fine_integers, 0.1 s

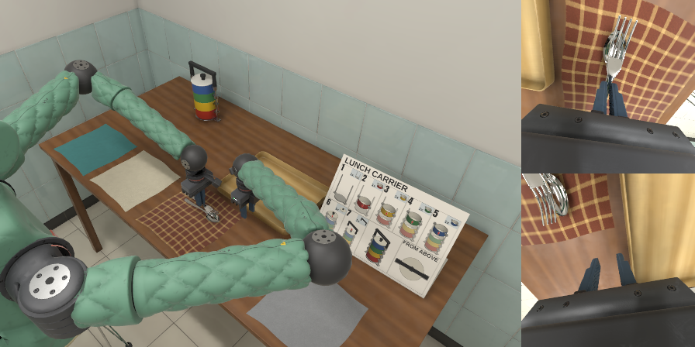R 713 -164 857, 0 0 -100, 100 -1 0, 30. L 647 10 840, 0 0 -100, -100 2 0, 6. Base. Camera 13 -840 1931, 55 49 -68, 66 -75 -1
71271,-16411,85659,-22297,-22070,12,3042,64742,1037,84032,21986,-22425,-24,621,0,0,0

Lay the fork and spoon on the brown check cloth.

71413,-16815,85710,-22324,-22085,22,3042,64771,1074,83400,21981,-22412,28,0,-5,-14,-5
